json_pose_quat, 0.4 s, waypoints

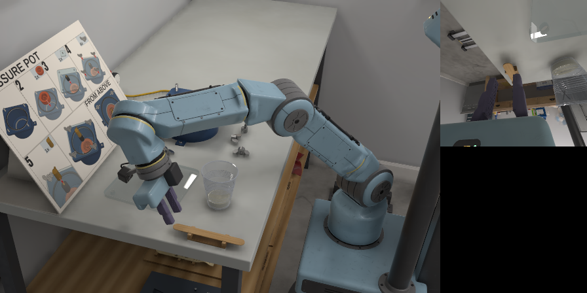R 430 421 54, -41 1 -91, -2 -100 0, 27. Camera 132 1173 732, 22 -81 -55, -96 -29 3
{"arm": {"position": [0.430, 0.421, 0.054], "rotation": [0.004, -0.977, 0.009, 0.211], "gripper": 0.027}}

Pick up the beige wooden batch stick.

{"arm": {"position": [0.416, 0.423, 0.018], "rotation": [0.005, -0.977, 0.013, 0.212]}}
